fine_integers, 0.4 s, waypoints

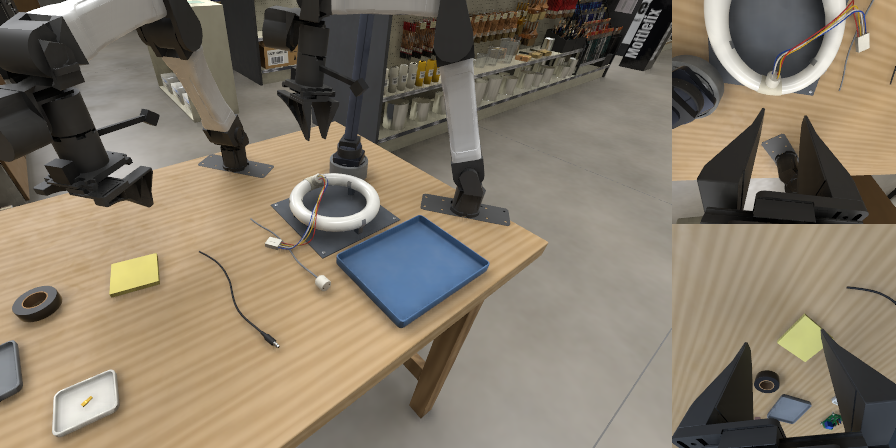R 396 -297 117, 0 -1 -100, -6 100 -1, 75. L 132 -42 163, 15 -8 -98, 81 -57 17, 40. Camera 764 186 469, -75 -21 -63, -29 96 3
39627,-29689,11745,1004,-31393,85,7500,13207,-4163,16344,26550,13841,1493,4021

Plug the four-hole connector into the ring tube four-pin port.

39625,-29682,11742,1007,-31392,84,7500,13207,-4190,16508,26550,13841,1493,4021
